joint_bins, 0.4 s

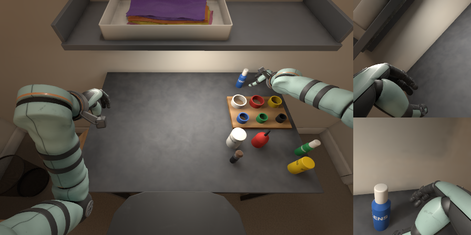R joints 56 57 -68 65 47 -31 111, 665 -359 73, 35 42 -84, 76 -65 0, 56, tips 13 5 104, 18 74 105, 3 73 105. L joints 20 7 0 144 70 -155 75, 396 213 220, 7 0 -100, -100 1 -7, 29, tips 13 -19 104, 18 -60 105, 3 -60 105. Torso joints 252. Base. Head 0 52. Camera 127 -1 623, 52 0 -85, 0 -100 0

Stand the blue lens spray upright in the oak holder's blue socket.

129 125 128 124 128 128 127 177 128 128 128 128 128 128 128 128 128 128 128 128 128 128 128 128 91 128 128 128 128 128 128 128 128 128 128 128 128 128 128 128
